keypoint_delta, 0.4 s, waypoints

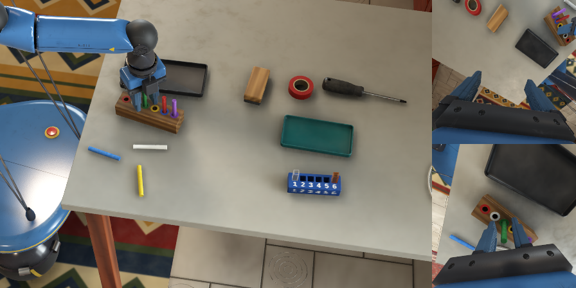R -118 1370 1045, 0 100 0, 87 0 50, 34. L 52 1153 1267, 2 100 -1, -96 1 -28, 94. Camera 1424, 3 83 56, 100 -4 0

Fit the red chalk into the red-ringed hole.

R505444499500501498499501500 L500500500
